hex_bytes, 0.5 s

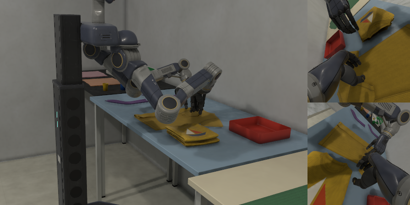R 221 457 1631, 5 100 2, -32 0 95, 37, tips 15 21 124, 21 73 125, 4 73 125, -13 73 122, -27 75 110. L 201 500 1821, -3 100 6, -50 -7 86, 36, tips 15 -21 124, 21 -72 125, 4 -72 125, -12 -73 121, -27 -75 109. Base. Camera 564, 1 25 97, 100 -2 0

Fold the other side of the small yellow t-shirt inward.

6E885081A7F97DB7B79A18008008008008008008008008008008008008008008009F27DD79F85A7E57FA9EF800800800800800800800800800800800800800800800800800800
